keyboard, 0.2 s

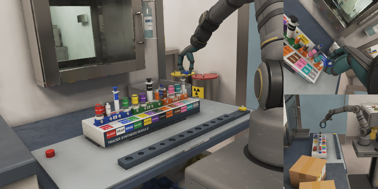R 173 170 1012, 0 100 0, -61 0 79, 22, tips 13 22 104, 20 56 105, 5 58 105. Base. Camera 1145, -2 25 97, 100 7 0

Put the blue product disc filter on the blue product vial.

> a41 f2 w16 x15
